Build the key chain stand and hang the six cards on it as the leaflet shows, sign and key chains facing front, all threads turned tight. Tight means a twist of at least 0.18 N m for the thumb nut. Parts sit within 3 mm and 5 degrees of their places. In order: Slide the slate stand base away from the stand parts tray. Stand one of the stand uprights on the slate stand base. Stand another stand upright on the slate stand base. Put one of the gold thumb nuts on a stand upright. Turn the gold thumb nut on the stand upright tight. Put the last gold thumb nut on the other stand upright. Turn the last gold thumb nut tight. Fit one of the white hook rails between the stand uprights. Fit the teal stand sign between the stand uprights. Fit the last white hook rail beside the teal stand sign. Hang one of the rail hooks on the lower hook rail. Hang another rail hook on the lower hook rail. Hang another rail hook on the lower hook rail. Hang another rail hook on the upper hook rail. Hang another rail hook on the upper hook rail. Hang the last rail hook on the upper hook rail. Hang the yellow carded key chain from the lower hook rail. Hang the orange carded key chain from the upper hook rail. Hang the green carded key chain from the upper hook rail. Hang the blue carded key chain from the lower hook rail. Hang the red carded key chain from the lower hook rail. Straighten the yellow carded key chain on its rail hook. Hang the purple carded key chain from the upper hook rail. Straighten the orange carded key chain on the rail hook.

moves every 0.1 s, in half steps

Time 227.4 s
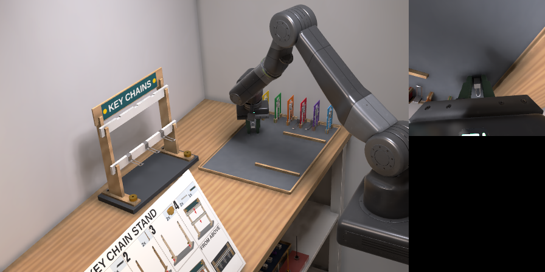C530 R524772716500597525400499502021e553647645

hold
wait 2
R501482494
R502466493496500501500
R505454503479500499500
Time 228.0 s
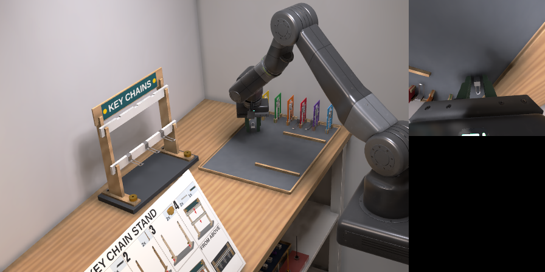C530 R524769715500597525400499502026e554645644

R508454517462500500500
R509470531447500501500
R508488537443498502500
R499506528450498501500
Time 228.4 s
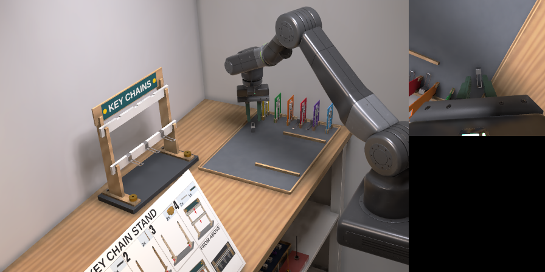C530 R525762720500600496400500502026e557654655

R490514513466500502500
R491510502483500501500
R498502497493500501500
hold
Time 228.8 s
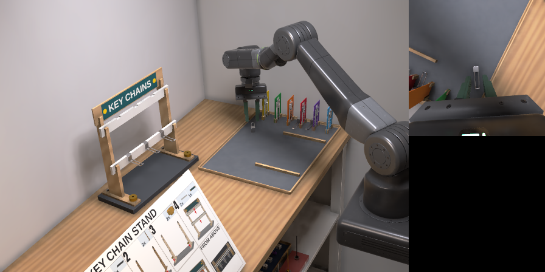C530 R524764723499597474400500502026e556665661

hold
R502514493500502500500
R503530490500504500500
R501534489
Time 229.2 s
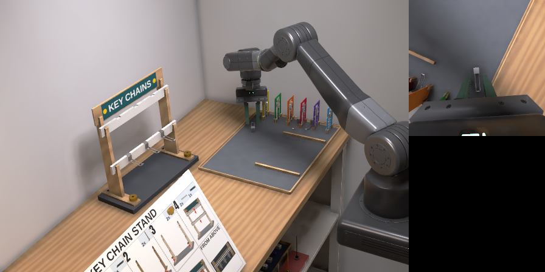C530 R524768722499596473400500503026e556666662

R500526490500502500500
R501514492
hold
hold
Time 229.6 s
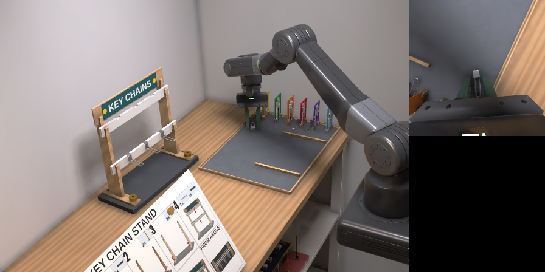C530 R524772721499596473400500504026e555667662

R500498497502500499474
hold
hold
hold
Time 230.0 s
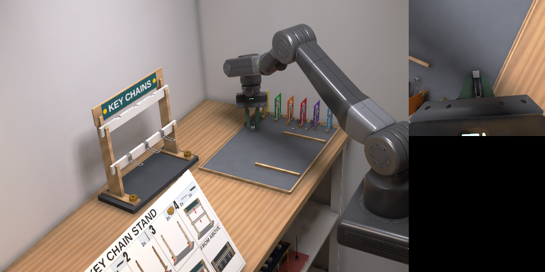C530 R524772721499596474400500504014e555667662

hold
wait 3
R502484499
R499470496500502500500
R486452486500510500500
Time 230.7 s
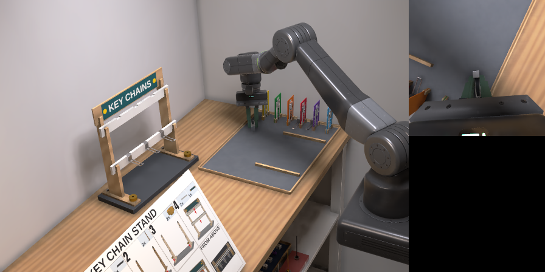C530 R524769721499596474400500505013e556665661

R468442469502520499500
R445438446505534496500
R427440430506546495500
R418440422508552494500
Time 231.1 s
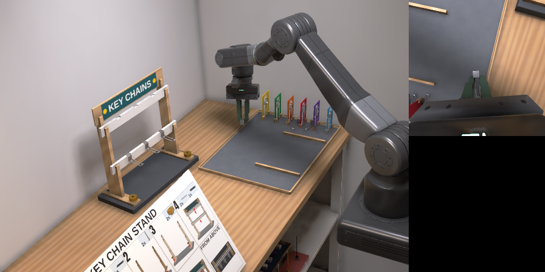C530 R513757711495597477404502528013e553654652

R417442420508552494500
R419442419506554495500
R418442422506554498500
R418442422506554498500
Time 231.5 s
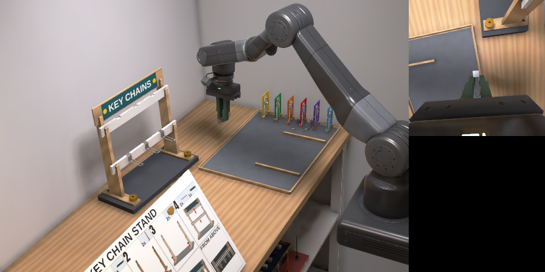C530 R496745695492599485422503563013e549643637

R418442422506554498500
R418442422504554499500
R420442421503554500500
R418442422502554503500
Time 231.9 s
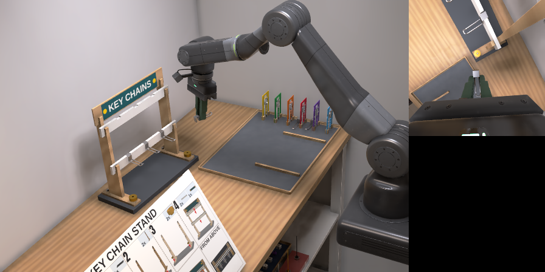C530 R480734681489599492448501585013e545636623

R418442422502554503500
R418442422501554504500
R418442422502554506500
R418442422501554507500
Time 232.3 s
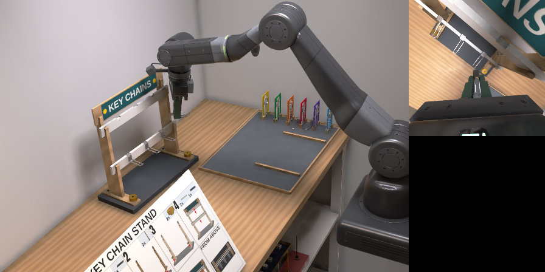C530 R462722664485599499485499599013e542633611

R418440422499554508500
R419442423500554510500
R419444423500552510500
R421444425499552508500
